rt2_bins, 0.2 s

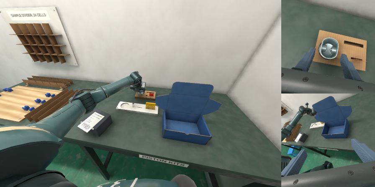R 280 -314 329, 54 67 -52, 56 -74 -37, 110. L 694 274 74, 56 11 -82, 19 -98 0, 62. Base. Head 22 36. Camera 111 32 497, 76 30 -58, 37 -93 0

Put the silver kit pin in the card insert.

0 128 128 128 128 128 128 0 94 127 129 128 128 128 111 128 128 128 128 128
